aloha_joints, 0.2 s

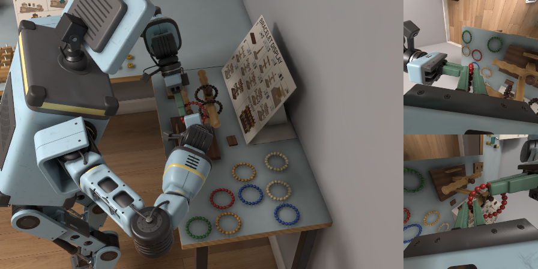R joints 127 71 -97 130 -65 38 -130, 428 -147 255, 23 78 -58, -9 61 79, 11. L joints 112 15 -68 113 -96 75 -93, 396 -103 288, 9 -60 -79, 22 79 -57, 10. Torso joints 417. Base. Camera 92 -1253 1481, 21 64 -74, 96 -29 1
[1.955, 0.254, -1.182, 1.972, -1.670, 1.311, -1.625, 0.10, 2.208, 1.239, -1.696, 2.269, -1.143, 0.661, -2.261, 0.10, 0.417, 0.000, 0.000, 0.000]

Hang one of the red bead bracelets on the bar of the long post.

[1.956, 0.254, -1.183, 1.972, -1.670, 1.311, -1.625, 0.00, 2.208, 1.239, -1.696, 2.269, -1.143, 0.661, -2.261, 0.06, 0.417, 0.000, 0.000, 0.000]
